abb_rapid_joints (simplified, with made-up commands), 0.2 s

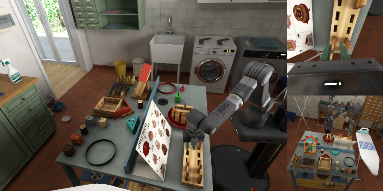R joints -42 48 59 0 73 126, 560 367 194, -1 0 -100, -99 -11 1, 26. Torso joints 467. Base. Camera 720 960 979, 12 -80 -59, -99 -12 -4
MoveAbsJ [-42.2,48.0,59.0,0.3,73.2,125.6], v10, fine, tool0;
g_MoveTo 25.7;
Set_torso [466.7];
Set_base [0.0,0.0,0.0];

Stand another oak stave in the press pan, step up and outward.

MoveAbsJ [-43.8,52.0,54.6,0.6,73.0,140.3], v200, fine, tool0;
